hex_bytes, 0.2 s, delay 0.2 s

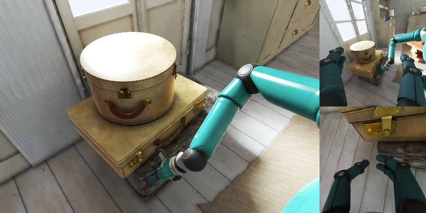R -55 694 370, -62 76 19, 54 23 81, 16, tips 0 -17 145, 12 16 147, -12 16 147. L -182 173 23, 33 7 94, 92 21 -33, 126, tips 0 75 145, 12 -74 147, -12 -74 147. Camera 1019, -2 68 73, 100 3 0

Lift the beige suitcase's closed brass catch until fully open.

804828835800800800DFD800800800800800800800800800800800801800800800000800800800800800800800800800
